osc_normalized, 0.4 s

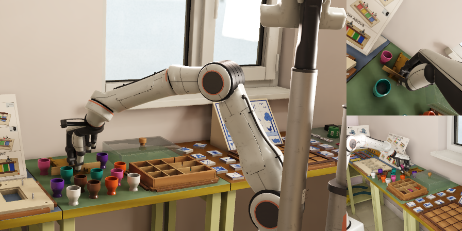R 792 67 814, 14 -5 -99, 93 -33 14, 1, tips 22 53 177, 34 75 179, 9 76 178, -14 57 94, -30 55 84. Base. Camera -564 1143 1382, 64 -74 -22, -75 -66 4

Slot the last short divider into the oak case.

[-0.032, -0.039, 0.199, -0.002, 0.003, -0.112, 1.00, 0.019, 0.178, -0.079, -0.022, -0.080, -0.040, -0.013, -0.115, -0.048, 0.001, -0.001, -0.037, 0.007, 0.008, -0.032, 0.000, 0.000, 0.000]
